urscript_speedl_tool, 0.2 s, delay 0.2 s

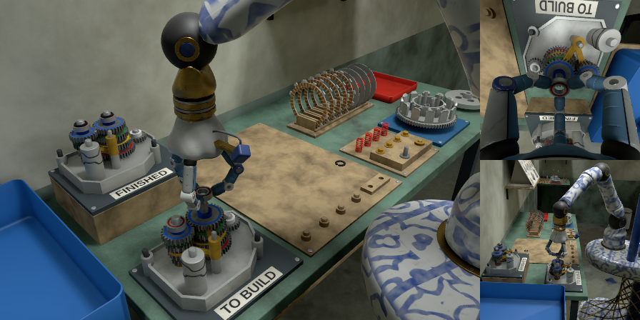R -73 399 555, -1 100 0, -96 -1 -29, 26, tips 0 -22 132, 18 10 131, -18 10 132. Base. Camera 528, -1 51 86, 100 3 0

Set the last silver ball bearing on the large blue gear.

speedl(in_tool([-0.001, -0.002, 0.041, 0.00, 0.00, 0.00]), a=5)
rq_move(234)
set_thumb([0.000, 0.000, 0.000])
set_index([0.000, 0.000, 0.000])
set_middle([0.000, 0.000, 0.000])
set_base([0.000, 0.000, 0.00])
